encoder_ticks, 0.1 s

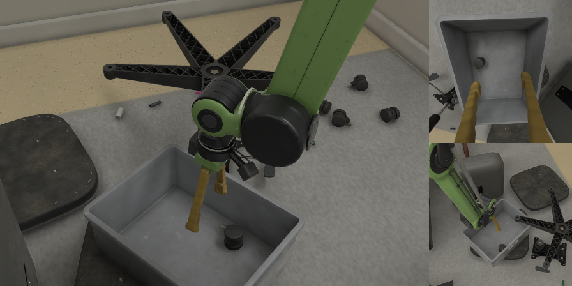R joints 51 77 166 1 84 4, 492 -564 260, 6 -7 -100, 82 57 1, 96. Torso joints 33. Camera 763 1 981, -34 -67 -66, -90 44 1
2630,2930,3936,2055,3003,2094,96,33

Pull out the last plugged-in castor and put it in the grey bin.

2630,2888,3924,2055,3003,2094,96,33
